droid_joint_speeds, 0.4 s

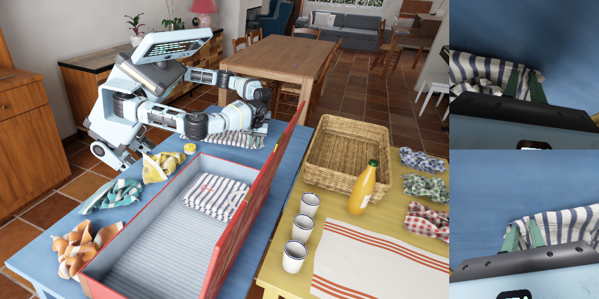R joints 119 13 -81 62 85 -89 -42, 639 -69 17, 0 10 -99, -100 -1 0, 24. L joints 119 12 -82 59 86 -89 -43, 645 66 17, 0 -10 -99, 100 0 0, 23. Torso joints 284. Base. Camera 700 -1263 740, -14 83 -54, 98 20 4

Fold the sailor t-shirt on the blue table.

[-0.01, 0.05, 0.01, 0.13, 0.00, -0.01, 0.07, 0.94, -0.01, 0.06, 0.00, 0.15, -0.01, 0.00, 0.10, 0.94, 0.000, 0.000, 0.000, 0.000]
